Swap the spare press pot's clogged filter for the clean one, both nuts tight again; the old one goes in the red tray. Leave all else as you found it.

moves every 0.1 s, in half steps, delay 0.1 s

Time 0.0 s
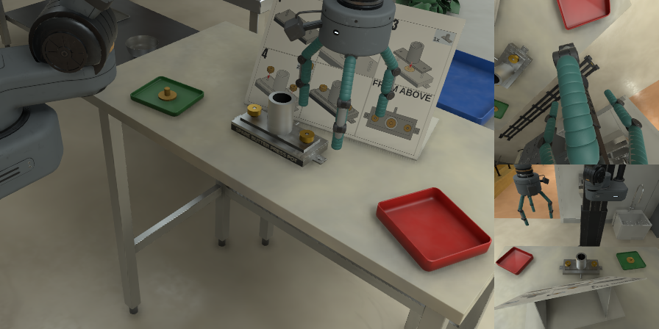C538 R541623435500600500576500435128e484533435

hold
B500495500
B500482500
B500468500
B500462500
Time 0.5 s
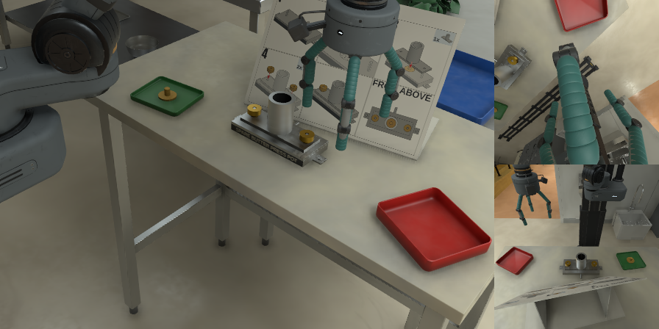C538 R546623432501600500576499435128e489533431

B500469500
B500484500
hold
hold
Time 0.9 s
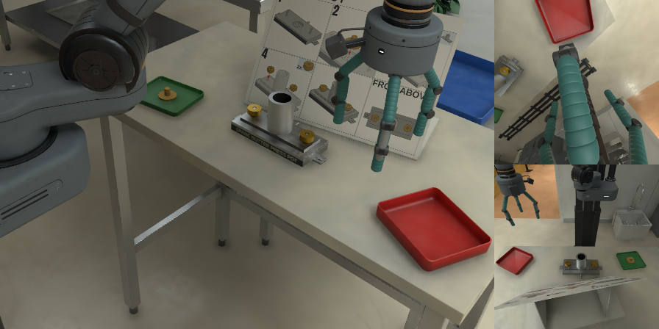C538 R553623425500600500576500435128e496533425

hold
hold
hold
hold
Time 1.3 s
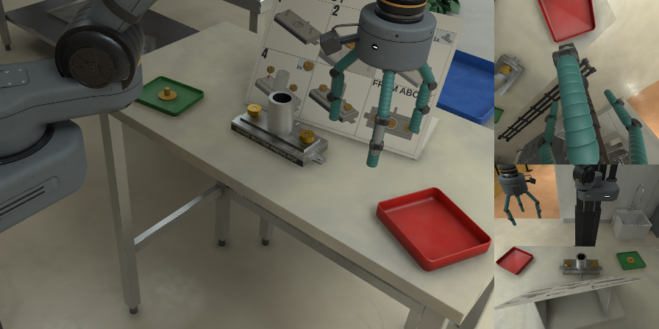C538 R553623425500600500576500435128e496533425

hold
R497504510500528500460
R497508520500558500460
R491514541500582500460
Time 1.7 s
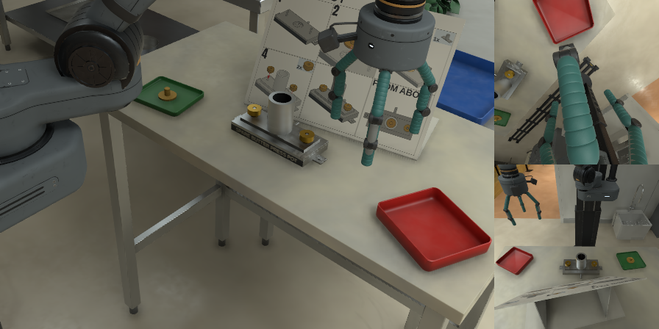C538 R552624427500600500560500420122e495533427

R487520560498600501460
R484528574498608501460
R483530583500610500460
R481530585499610498460
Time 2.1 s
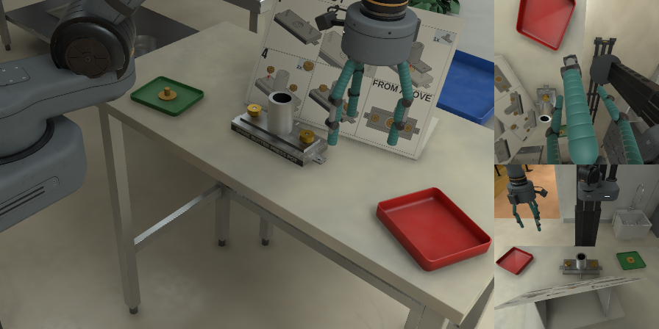C538 R549630442500600500486500401087e494536438

R480530586499610498460
R480530588499608498464
R482532587500608500500
R481532585500610500500
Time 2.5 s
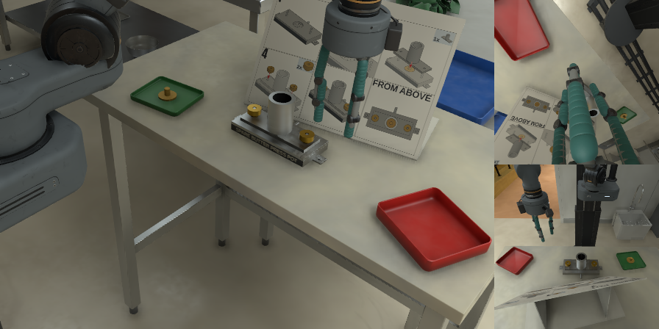C538 R545636461500600500418500442051e492540450

R481530585499610498500
R482530587499610498500
R481530585499610498500
R484528576499610498500
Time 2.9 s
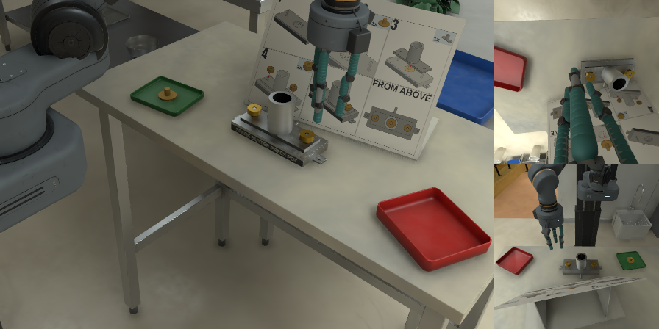C538 R541643480500600500402500521042e490546462

R487522564499608498500
R490516544502592499500
R494510525502570499500
R498504511500540500500
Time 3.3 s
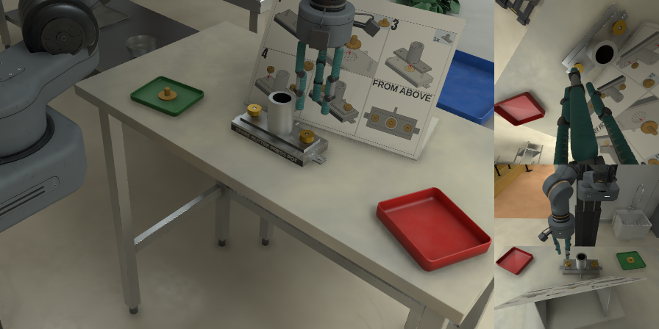C538 R538647490500600500438500578042e488551469

R498502507
hold
hold
hold
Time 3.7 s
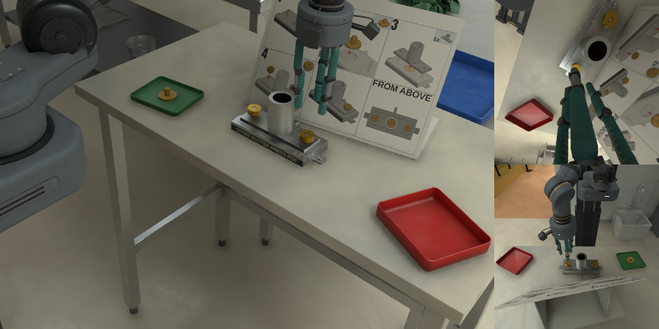C538 R538647491500600500442500581042e488552470

hold
hold
R501516502500506500500
R499536503499512498500
R497560503501514497500
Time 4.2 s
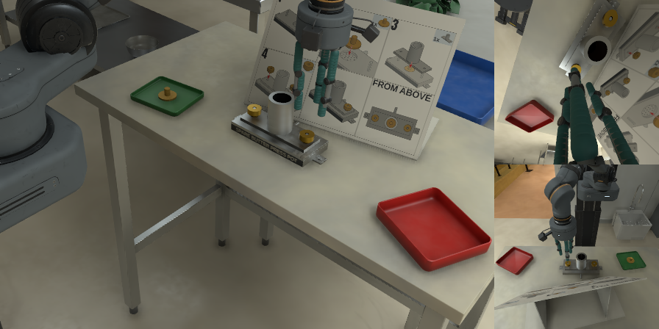C538 R538651491500600500446500584042e488554470

R497576503502516499500
R499574503500516500500
R500560500500512500500
R500536500500506500500
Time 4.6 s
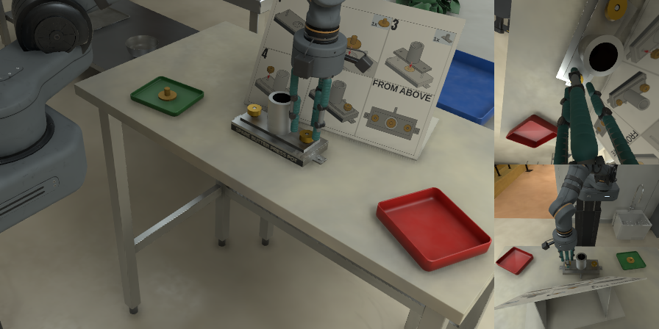C538 R538666491500600500455500589042e491562472

R500516500
hold
hold
hold
R498500501500500500460
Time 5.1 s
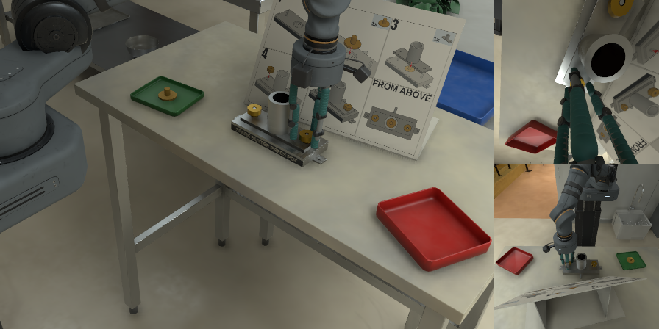C538 R538668491500600500456500590042e491563472

R498500501500500500460
R500500500500500500460
hold
hold
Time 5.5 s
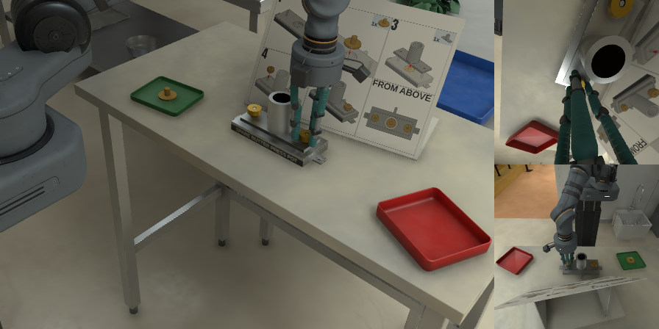C538 R537668491500600500456500590031e491563472

hold
hold
hold
hold
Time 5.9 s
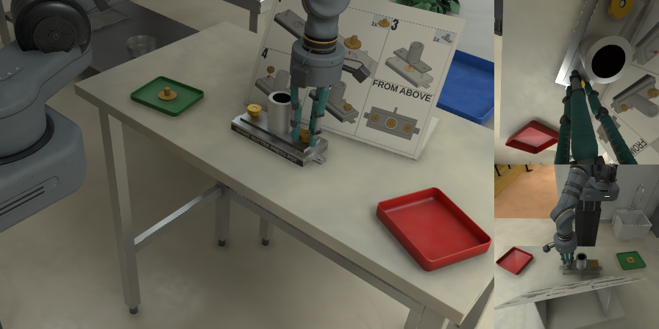C538 R537668491500600500455500590030e491563472

hold
R503500501500452500500
R503500501502402499500
R502500499502382499500
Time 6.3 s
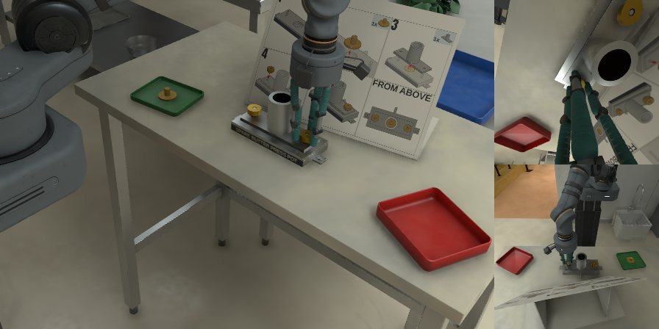C538 R537668491500600500428500569030e492562472

R502500499502382499500
R502500499502382499500
R502500499500382500500
R502500499500380500500
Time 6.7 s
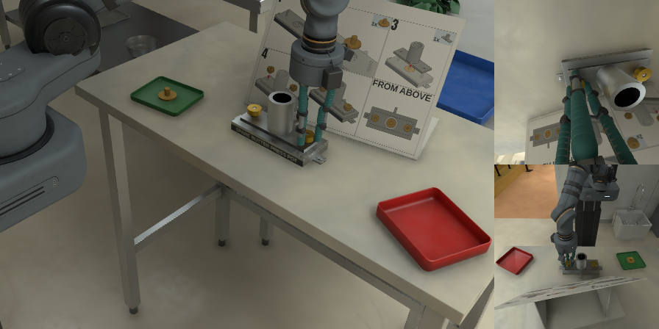C538 R537668492500600500401500488030e494560472

R502500499501380502500
R502500499501382502500
R502500499501382502500
R500500500501382502500
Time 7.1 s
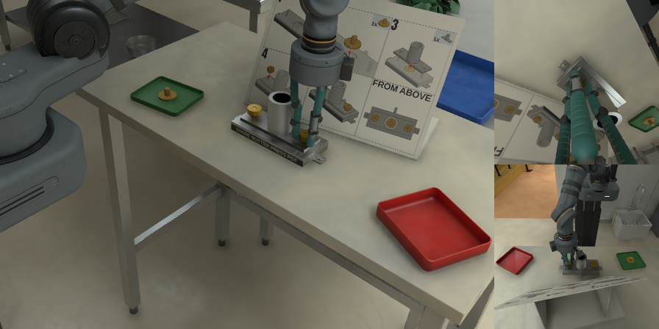C538 R537668492501600500447500415030e496557471

R500500500501382502500
R500500500501382502500
R500500500501382502500
R500500500501382502500
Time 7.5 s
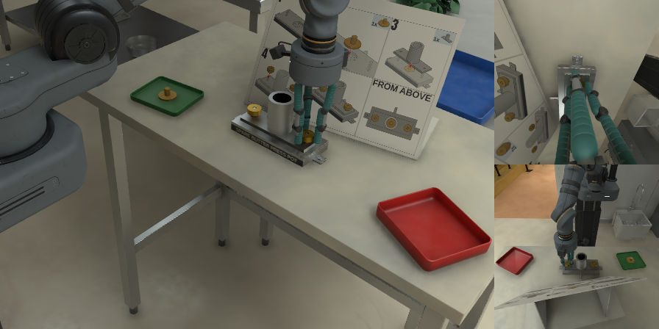C538 R537668492501600500532500405030e497556470

R500500500501380502500
R500500500500382500500
R499500498500382500500
R499500498498382501500
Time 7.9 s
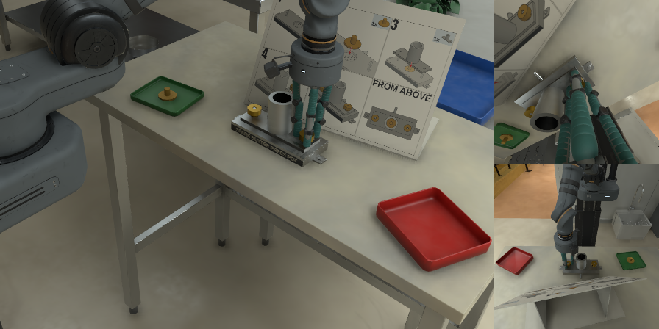C538 R537668492501600500594500465030e499554469

R499500498498380501500
R499500498498380501500
R499500498498382501500
R499500498498382501500
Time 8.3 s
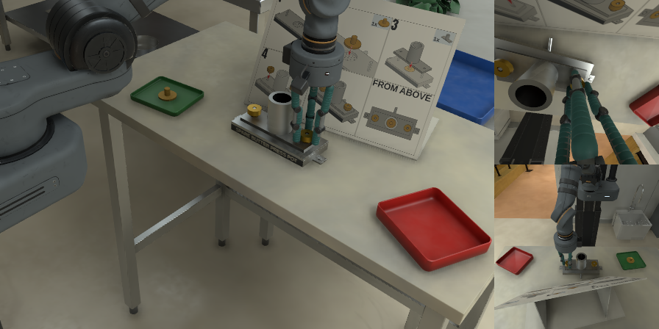C538 R537668492500600501586499550030e500554467

R499500498498380501500
R499500498498382501500
R499500498498390501500
R499500498500430500500
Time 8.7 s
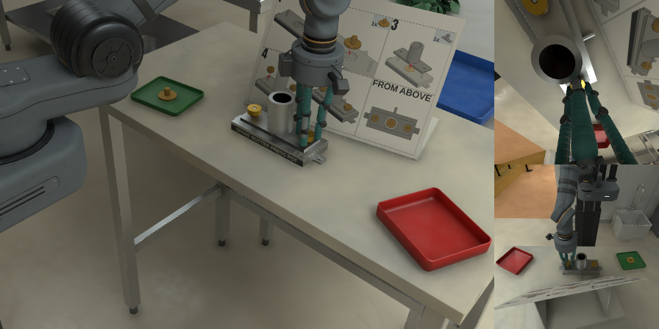C538 R537668492500600500518500598030e502554465

hold
hold
hold
R499500498498500501510
R499500498498500501507e494500508
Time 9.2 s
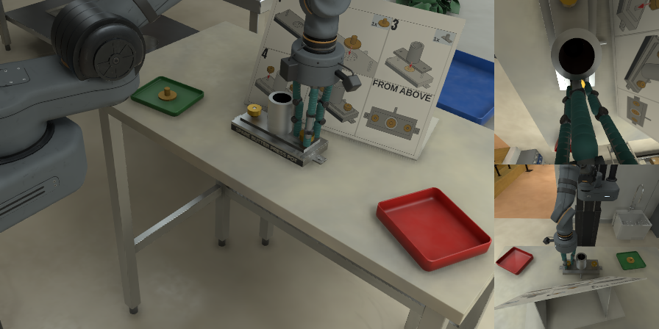C538 R537668492500600500507500600030e502554465

hold
hold
R500500500500528500500
R500500500500574500500
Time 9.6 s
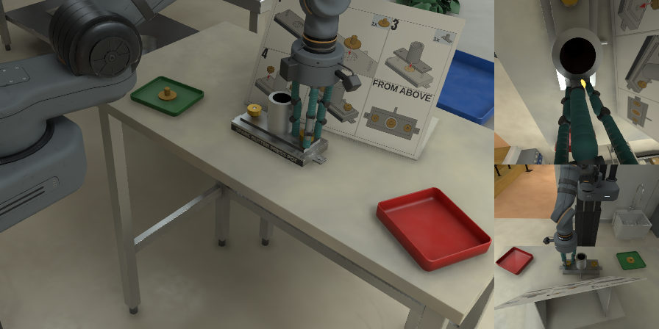C538 R537668491500600500509500600037e501554466

R500500500499606498500
R499500503499616498500
R501500502500618500500
R502500499500618500500
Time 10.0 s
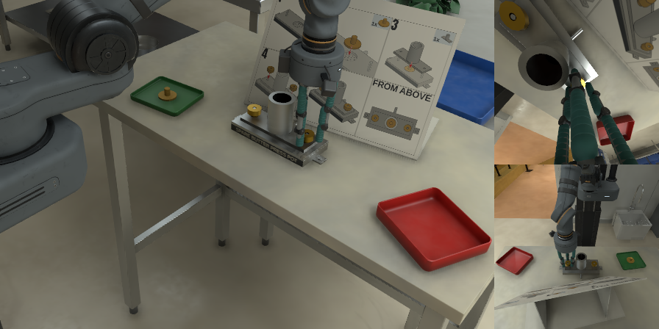C538 R537668492500600500576500565037e500554468

R502500499500618500500
R498500501500618500500
R498500501500620500500
R500500500500620500500
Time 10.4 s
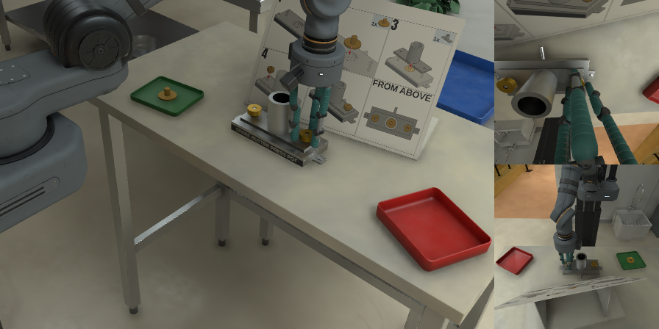C538 R537668491500600500598500482037e499555469

R500500500498618501500
R501500502498616501500
R501500502499618498500
R500500500499618498500
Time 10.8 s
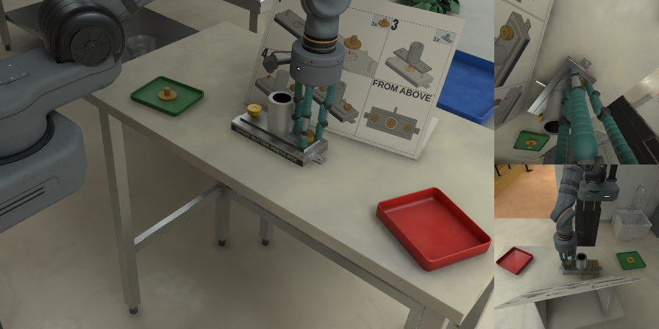C538 R537668492500600500548500412037e497556470

R500500500499616498500
R501500502500618500500
R500502500500618500500
R502500499499618498500
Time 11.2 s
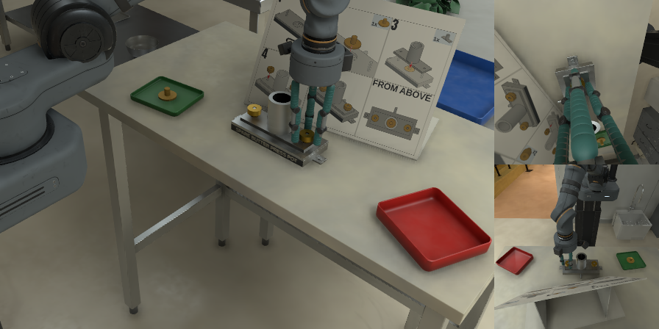C538 R537668492500600500462500407037e496558471

R500500500499618498500
R501500502500618500500
R500500500500618500500
R500500500500618500500
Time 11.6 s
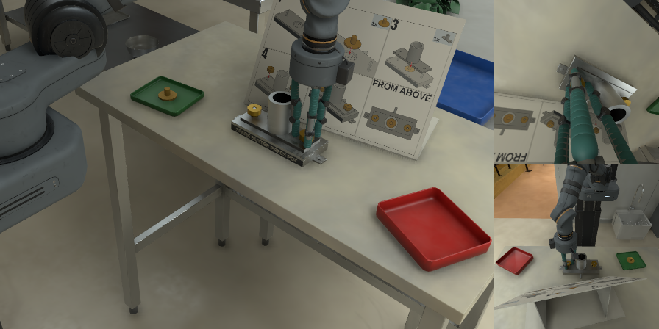C538 R537668492500600500404500470037e494559471

R500500500498618501500e487516505
R501500502498616501500
R499502503499618498500
R500500500499618498500
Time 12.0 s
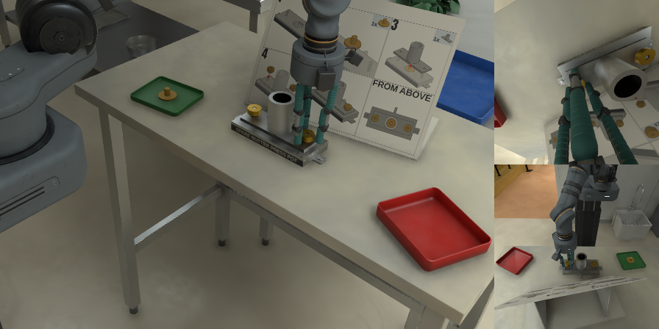C538 R537668492500600500417500555037e492562472

R500500500500592500463
R500500500498544501500
R500500500498512501500
R501500502
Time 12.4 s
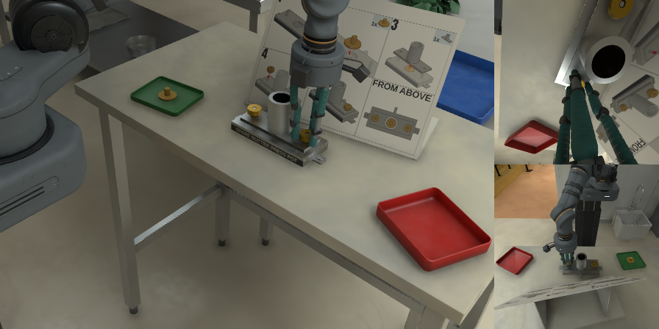C538 R537668491500600500456500590031e491563472

hold
hold
hold
hold
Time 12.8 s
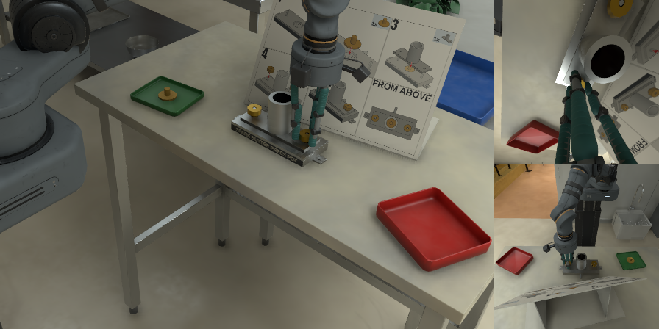C538 R537668491500600500456500590030e491564472

R501500502502472499500
R501500502502426499500
R501500502502394499500
R501500502502384499500
